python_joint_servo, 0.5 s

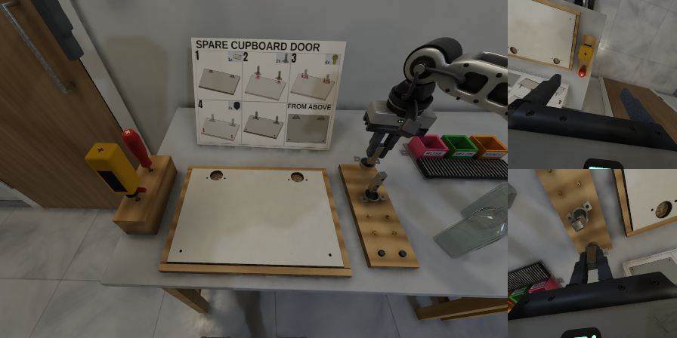R joints 78 54 -81 92 -97 90 -133, 477 -293 958, 0 0 -100, 16 99 0, 16. L joints 129 56 -99 96 -65 110 -137, 403 288 1215, 0 0 -100, 0 100 0, 110. Torso joints 452. Base. Head 0 50. Camera 117 0 1320, 64 0 -77, 0 -100 0
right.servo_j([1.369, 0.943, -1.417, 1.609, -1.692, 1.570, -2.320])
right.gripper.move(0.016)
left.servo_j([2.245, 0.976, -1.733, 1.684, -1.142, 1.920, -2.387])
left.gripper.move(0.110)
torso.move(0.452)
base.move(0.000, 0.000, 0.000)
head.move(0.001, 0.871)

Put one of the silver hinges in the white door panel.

right.servo_j([1.417, 0.740, -1.428, 1.627, -1.677, 1.618, -1.411])
right.gripper.move(0.001)
left.servo_j([2.248, 0.974, -1.731, 1.679, -1.140, 1.924, -2.388])
torso.move(0.450)
base.move(0.000, 0.000, 0.001)
